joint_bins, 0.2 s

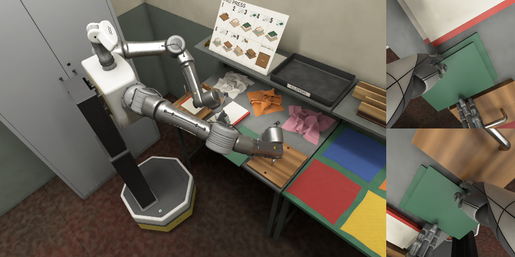R joints 47 84 -91 71 -34 65 -129, 482 -464 890, -15 94 -31, 2 -31 -95, 21, tips 30 104 101, 29 154 105, 6 128 133, -19 156 105. L joints 92 -5 -111 83 52 -24 -117, 479 -385 890, 21 -93 -31, 14 -29 95, 19, tips 30 -105 101, 29 -152 108, 6 -128 133, -19 -156 105. Torso joints 774. Base. Camera -132 -1103 2050, 29 58 -76, 81 -57 -14

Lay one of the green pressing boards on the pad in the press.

128 127 128 126 128 128 127 51 128 128 128 128 128 128 128 128 128 128 128 128 122 128 133 127 130 122 119 48 128 128 128 128 128 128 128 128 128 128 128 128 128 128 128 128
